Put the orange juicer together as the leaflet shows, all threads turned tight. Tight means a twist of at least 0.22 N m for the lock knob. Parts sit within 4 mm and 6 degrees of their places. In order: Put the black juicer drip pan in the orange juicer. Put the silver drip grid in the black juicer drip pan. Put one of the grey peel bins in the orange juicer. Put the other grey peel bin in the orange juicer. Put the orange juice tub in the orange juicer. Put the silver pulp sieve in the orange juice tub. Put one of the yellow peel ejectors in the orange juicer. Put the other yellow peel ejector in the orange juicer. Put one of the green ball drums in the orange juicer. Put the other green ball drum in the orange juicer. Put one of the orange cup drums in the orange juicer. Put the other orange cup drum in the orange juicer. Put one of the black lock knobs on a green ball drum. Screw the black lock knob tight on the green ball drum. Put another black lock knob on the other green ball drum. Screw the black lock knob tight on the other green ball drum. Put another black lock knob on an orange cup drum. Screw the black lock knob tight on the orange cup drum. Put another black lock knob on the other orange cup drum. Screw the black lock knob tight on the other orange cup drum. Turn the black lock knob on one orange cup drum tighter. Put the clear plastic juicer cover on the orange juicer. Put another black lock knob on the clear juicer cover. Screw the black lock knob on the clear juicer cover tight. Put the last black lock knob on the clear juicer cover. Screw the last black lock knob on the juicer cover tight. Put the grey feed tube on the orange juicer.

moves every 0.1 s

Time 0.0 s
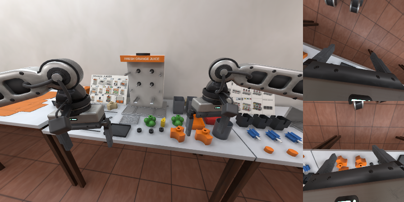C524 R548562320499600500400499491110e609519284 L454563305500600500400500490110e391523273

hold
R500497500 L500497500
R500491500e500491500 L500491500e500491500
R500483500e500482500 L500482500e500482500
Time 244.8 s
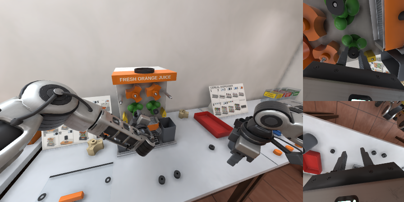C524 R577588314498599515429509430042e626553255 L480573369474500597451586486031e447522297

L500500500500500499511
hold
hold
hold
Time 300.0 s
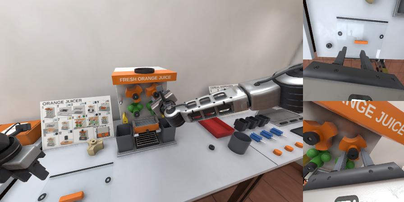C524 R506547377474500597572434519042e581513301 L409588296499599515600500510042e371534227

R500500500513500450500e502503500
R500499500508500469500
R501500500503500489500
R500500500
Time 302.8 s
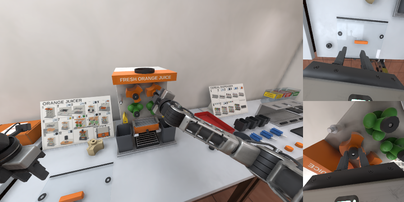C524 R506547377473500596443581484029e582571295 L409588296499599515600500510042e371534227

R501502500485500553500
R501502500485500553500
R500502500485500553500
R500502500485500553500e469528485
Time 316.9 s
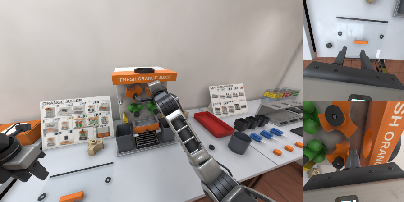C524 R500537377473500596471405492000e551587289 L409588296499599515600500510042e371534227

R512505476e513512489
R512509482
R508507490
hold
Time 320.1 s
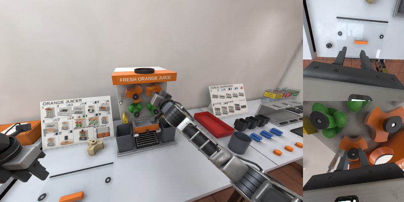C524 R507547378474500596415452477030e575581291 L409588296499599515600500510042e371535227

R501502500507500474500
R501502500503500489500
hold
hold
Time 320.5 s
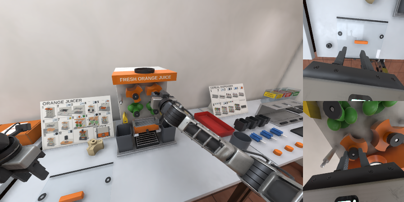C524 R507547378473500596405484474030e578577292 L409588296499599515600500510042e371534227

R501502500499500501510
hold
hold
R500499500
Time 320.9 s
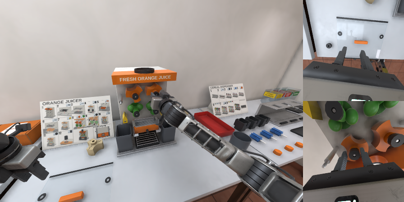C524 R507547378474501596405484474040e578577292 L409588296499599515600500510042e371534227

hold
R499500504
R498500508
R497499510
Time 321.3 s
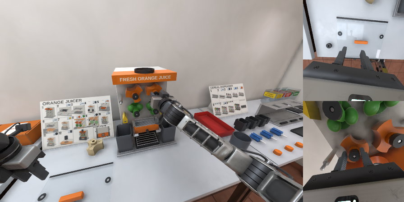C524 R507547380474501596405484474040e577577293 L409588296499599515600500510042e371534227

R497499509
R498500506
hold
hold
hold
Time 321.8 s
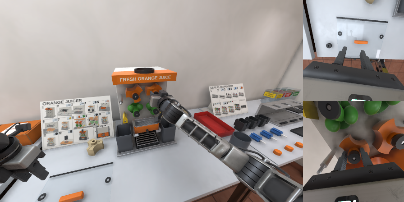C524 R506547382474500596405483474040e576576294 L409588296499599515600500510042e371534227

R500500501500500500460
hold
hold
hold
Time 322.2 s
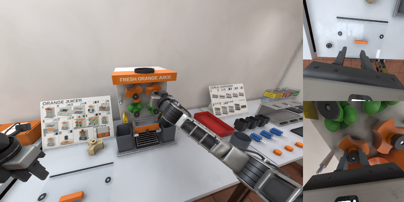C524 R506547382473500596405483474030e576576294 L409588296499599515600500510042e371534227

R501501502501500497500
R501501502502500492500
R501501502503500488500e507490504
R501501502503500487500
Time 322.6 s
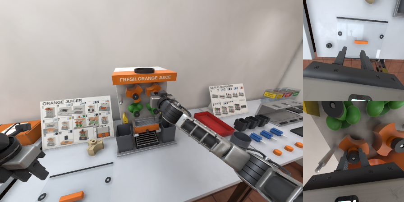C524 R506547382473500596404494473030e577574294 L409588296499599515600500510042e371534227

R501501502503500490500
hold
R501501502500500498500
hold
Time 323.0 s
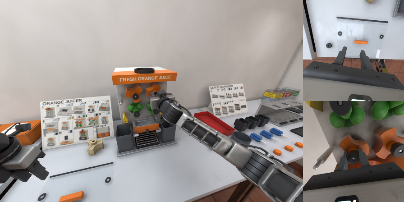C524 R506547382473500596404503473030e578573295 L409588296499599515600500510042e371534227

hold
R501501502500500499510
hold
hold
hold
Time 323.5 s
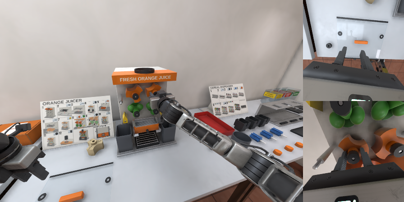C524 R506547382473500596404504473040e579573295 L409588296499599515600500510042e371534227

R502501501
R503501497
R503501493
R502500490
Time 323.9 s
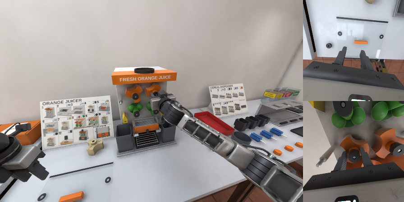C524 R506547380473500596404504473040e580573294 L409588296499599515600500510042e371534227

R503500490
R502500494
hold
hold
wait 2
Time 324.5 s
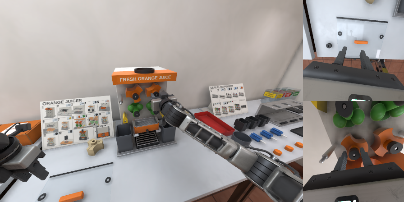C524 R507547377473500596404504473040e581574293 L409588296499599515600500510042e371534227

R500500500500500501460
hold
hold
hold
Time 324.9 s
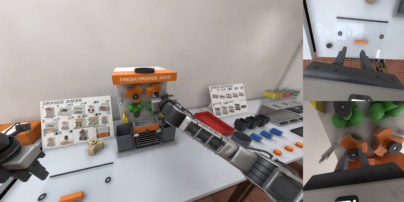C524 R507547377473500596404503473029e581574293 L409588296499599515600500510042e371534227

R501500500498500508500
R501500500493500524500e491512495
R501499500490500535500
R501499500489500539500
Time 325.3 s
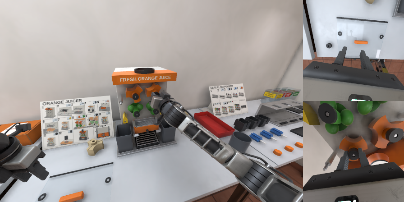C524 R507547377473500596410465475029e577579291 L409588296499599515600500510042e371534227

R501499500489500539500e479521490
R501499500489500539500
R502499500489500539500
R502499500489500539500e474518488
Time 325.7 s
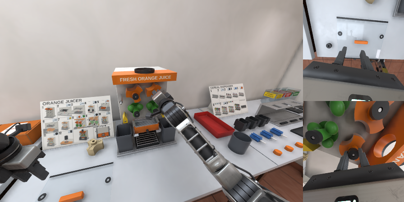C524 R507547377473501596445418485029e567588286 L409588296499599515600500510042e371534227

R501500500491501535500
R501500500493501528500
R501500500495500518500
R501500500497500509500e496501498
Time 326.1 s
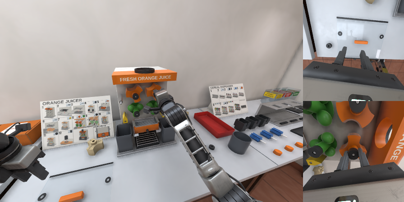C524 R507547377473500596473404493029e558593283 L409587296499599515600500510042e371534227

hold
hold
hold
R501500500499500502517
hold
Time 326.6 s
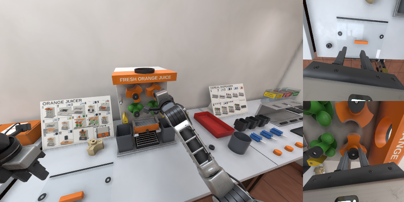C524 R507547377473500596475403493034e558592283 L409588296499599515600500510042e371534227

hold
hold
R500500494500500501500
R503500485
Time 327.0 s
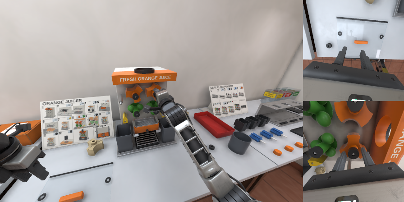C524 R507547377473500596477403494045e558593282 L409588296499599515600500510042e371534227

R499500480
R488499480501500499500
R474500483501500498500
R465500487501500497500e477500499
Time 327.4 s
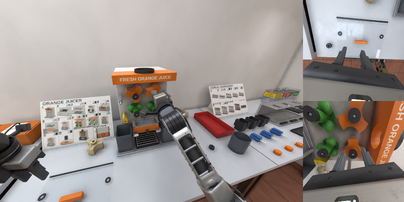C524 R503547368473500596476403493045e554596278 L409588296499599515600500510042e371534227

R461500489500500497500e474498501
R461500490500500497500e472497499
R465499494501500498500e474496500
R472499502501500499500e480493503
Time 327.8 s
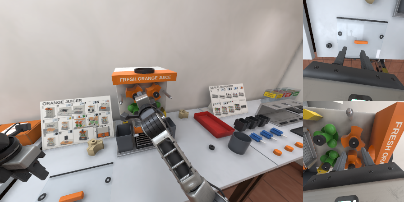C524 R486547365474500596472404492045e543595278 L409588296499599515600500510042e371534227

R481500510
R489500515
R495501513
R498500507
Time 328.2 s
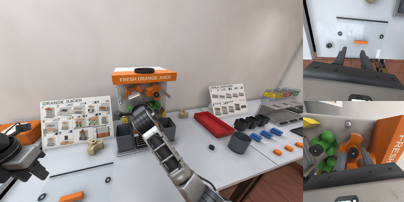C524 R481547369474500596471405492045e539592280 L409588296499599515600500510042e371534227

R500500502500500499500
R501500501
hold
hold
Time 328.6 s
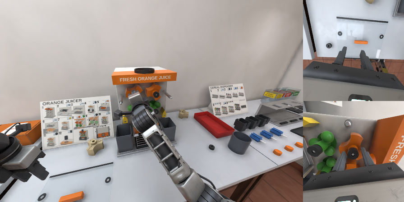C524 R480547370474500596471405492045e539591281 L409588296499599515600500510042e371534227

hold
R500500500500500500460
R500500500500500500460
R500500500500500500460
R500499499500500500490
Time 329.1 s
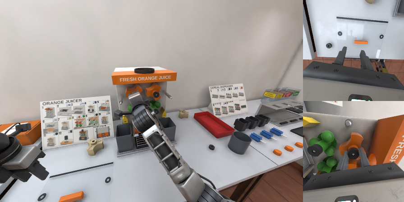C524 R481547370474500596470405492031e539591281 L409588296499599515600500510042e371534227

R500500499503500490490
R500500499508500473490
R500500500511500459500e527487521
R500501500513500454500
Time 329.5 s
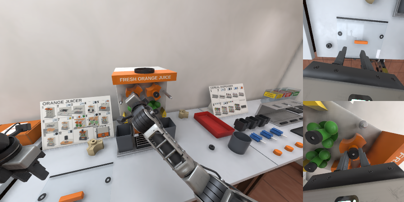C524 R480547370474500596440421484030e545588286 L409588296499599515600500510042e371534227

R501501500513500454490e528480522
R501501500513500454490
R501502500510500465490
R501502500505500483500
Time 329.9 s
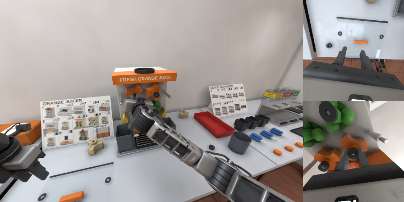C524 R480547370473500596406477474028e554580294 L409588296499599515600500510042e371534227

hold
R502502501500500500500
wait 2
R502502500500500501511
hold
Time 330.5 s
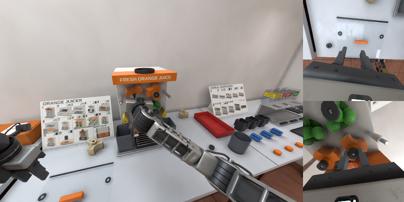C524 R481547370474500596406479474040e555580294 L409588296499599515600500510042e371534227

hold
R499499500
R498500503
R498500507
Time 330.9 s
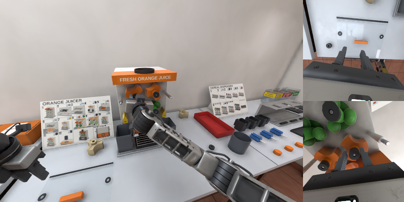C524 R481548371474500596406479474039e555580294 L409588296499599515600500510042e371534227

R497499510
R497499511
R498500508
hold
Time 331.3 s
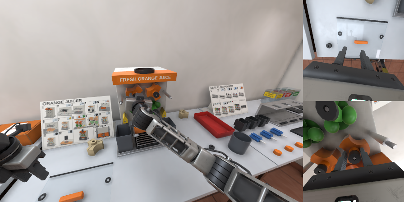C524 R480547375474500596406478474040e553579295 L409588296499599515600500510042e371534227

hold
hold
R499500501500500500460
hold
hold
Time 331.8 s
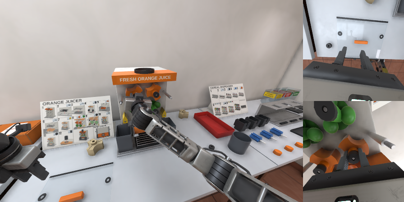C524 R479547374473500596406478474029e553579295 L409588296499599515600500510042e371534227

hold
R501501502501500497500e504496503
R501501502502500492500
R501501502503500488500
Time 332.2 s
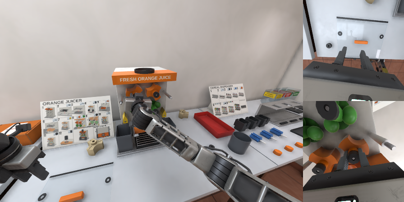C524 R479547374473500596405484474029e554577296 L409588296499599515600500510042e371534227

R501501502503500487500
R501501502503500490500
R501501502501500494500
hold
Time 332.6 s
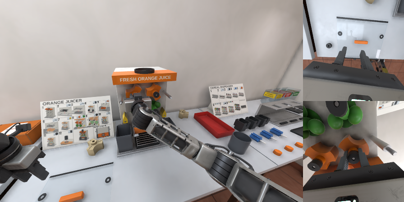C524 R479547374473500596404497473029e555575297 L409588296499599515600500510042e371535227

R501501502500500499500
hold
hold
R501501502500500500511
hold
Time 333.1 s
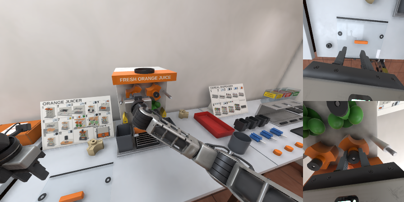C524 R479547374473500596404498473040e555575297 L409588296499599515600500510042e371534227

hold
hold
R502501500
R503501496
R503501491
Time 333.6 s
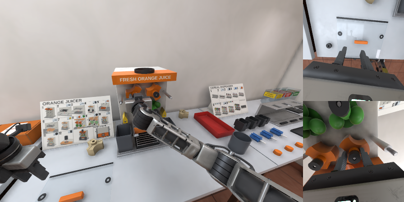C524 R480547374473500596404498473040e556576297 L409588296499599515600500510042e371534227

R503500489
R502500492
R501500496
hold
